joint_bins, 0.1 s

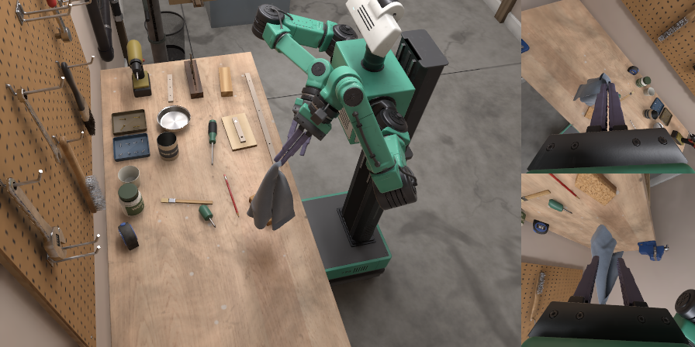R joints 105 19 -88 138 51 -65 79, 331 183 1135, 47 67 -58, -82 57 0, 34. L joints 114 71 -54 102 -104 116 77, 418 318 1278, 64 22 -73, 68 -60 42, 2. Torso joints 756. Camera 648 963 2134, -16 -57 -80, -97 23 3

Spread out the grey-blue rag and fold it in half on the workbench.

127 122 126 124 123 127 132 108 128 128 128 128 128 128 128 5 128
